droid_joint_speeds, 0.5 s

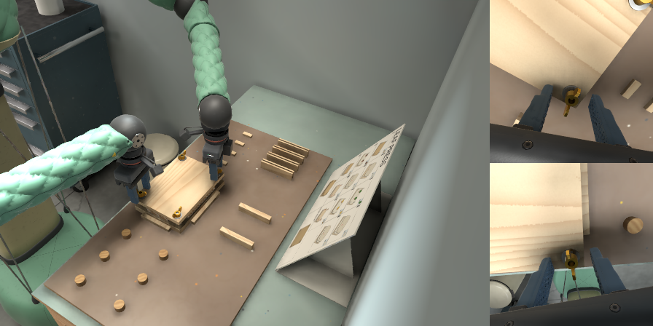R joints 48 24 -83 105 50 -89 70, 587 53 82, 0 0 -100, 15 -99 0, 48. L joints 45 45 -69 99 57 -82 -111, 714 238 81, 0 -1 -100, -32 95 0, 48. Torso joints 934. Base. Camera 1178 -439 888, -35 64 -69, 86 51 3

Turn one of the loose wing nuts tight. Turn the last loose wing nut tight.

[0.03, -0.05, -0.08, 0.10, 0.00, -0.05, -0.10, 0.56, 0.06, -0.11, 0.05, -0.13, 0.02, -0.07, 0.17, 0.57, -0.002, 0.000, 0.000, 0.000]
